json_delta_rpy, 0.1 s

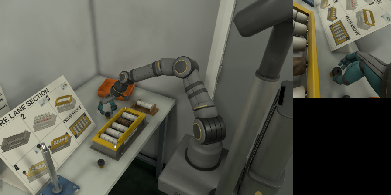R 585 -39 802, 0 0 -100, 76 65 0, 30, tips 12 18 105, 20 61 106, 5 60 105. Base. Camera -45 705 1582, 39 -72 -58, -87 -49 3

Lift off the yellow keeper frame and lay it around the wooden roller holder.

{"arm": {"position": {"x": -3.1, "y": 2.4, "z": 20.1}, "rotation": {"roll": -0.4, "pitch": 0.3, "yaw": -5.0}, "grip": 0.38}}
